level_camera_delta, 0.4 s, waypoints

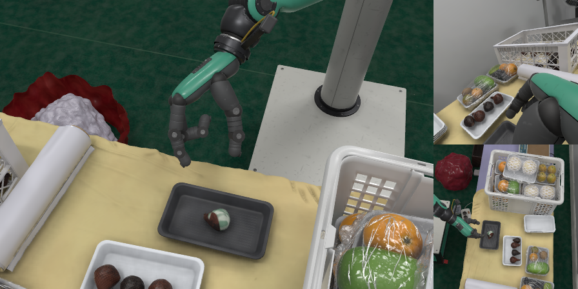R -13 609 443, 17 68 -72, -97 0 -23, 43, tips 21 15 154, 21 101 155, 9 54 93. Camera 750, 0 80 60, 100 0 0

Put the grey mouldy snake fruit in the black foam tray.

R501499501500500500501t500500500i500500500m500500500
